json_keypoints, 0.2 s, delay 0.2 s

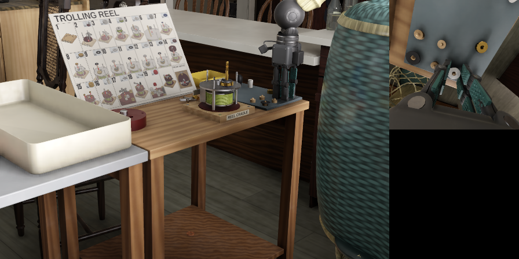R 510 -305 31, 1 0 -100, 4 -100 0, 24. Camera -363 1101 473, 62 -71 -33, -75 -66 1
{"arm": {"points": [509.1, -305.4, 150.6, 509.1, -283.1, 30.6, 510.7, -327.5, 30.6]}}

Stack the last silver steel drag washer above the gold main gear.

{"arm": {"points": [513.2, -291.1, 190.3, 513.3, -270.7, 70.3, 514.8, -311.6, 70.3]}}
